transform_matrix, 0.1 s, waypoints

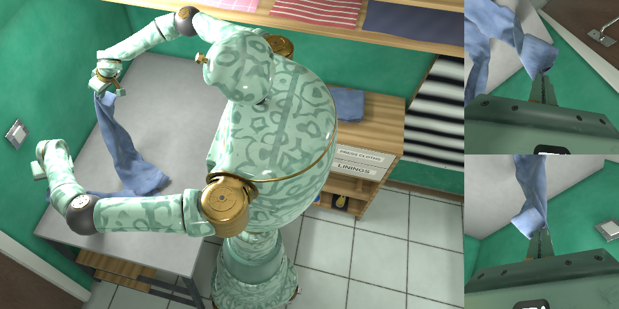R 648 -204 447, 46 1 -89, 24 96 13, 3. L 640 161 440, 45 -1 -89, 68 65 34, 3. Base. Camera -107 565 1501, 17 -51 -84, -96 -28 -2
right matrix: -0.857 0.235 0.458 0.648 0.270 0.963 0.011 -0.204 -0.439 0.133 -0.889 0.447; gripper: 0.003
left matrix: -0.578 0.683 0.446 0.640 0.761 0.648 -0.008 0.161 -0.294 0.335 -0.895 0.440; gripper: 0.003
base: 0.000 0.000 0.000

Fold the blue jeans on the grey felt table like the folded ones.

right matrix: -0.844 0.230 0.484 0.657 0.268 0.963 0.010 -0.205 -0.464 0.138 -0.875 0.433; gripper: 0.000
left matrix: -0.570 0.673 0.472 0.649 0.760 0.650 -0.009 0.162 -0.312 0.354 -0.882 0.427; gripper: 0.000
base: 0.000 0.000 0.001
